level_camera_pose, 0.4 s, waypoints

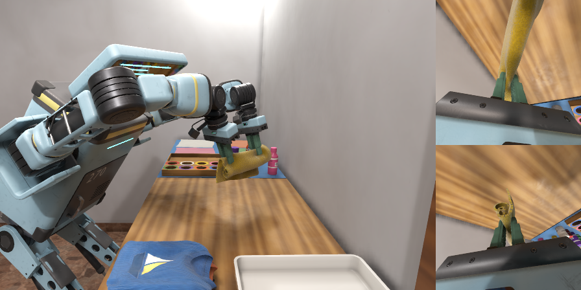R 36 247 899, 27 94 21, -70 4 71, 12. L 142 248 1010, 27 96 -7, -69 24 68, 13. Base. Camera 455, 0 22 98, 100 -2 0
R509562475527594521430504571012 L536562503527596493431524568013 B500500500

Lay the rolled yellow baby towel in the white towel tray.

R509562474527594521430504571007 L536562503527596493431524569008 B518432466
